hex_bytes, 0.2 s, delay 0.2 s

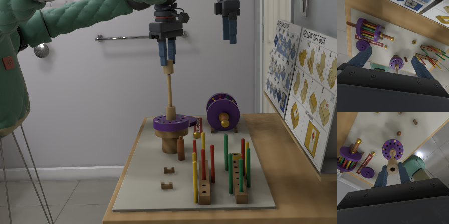R -12 208 1404, 0 100 0, -61 0 -79, 29. L 190 157 1490, 0 100 0, 4 0 -100, 110. Camera 509, -1 26 97, 100 5 0

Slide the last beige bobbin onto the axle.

80280184C800800801FFA7FF803800800800801000
